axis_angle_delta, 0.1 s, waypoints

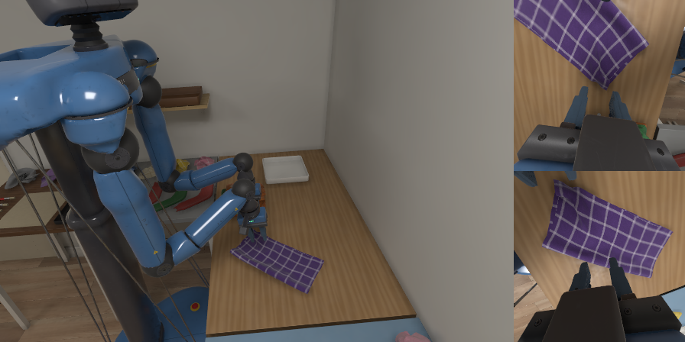R 409 -54 131, 18 6 -98, 97 -20 16, 34. L 405 89 122, 8 -14 -99, -97 23 -11, 38. Camera 319 -837 895, 10 84 -53, 99 -15 -5

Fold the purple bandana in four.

right position: -4.4 2.4 -1.7; rotation: 0.13 0.12 -0.98 12.6
left position: -0.2 0.1 -1.6; rotation: -0.01 0.05 -1.00 11.6
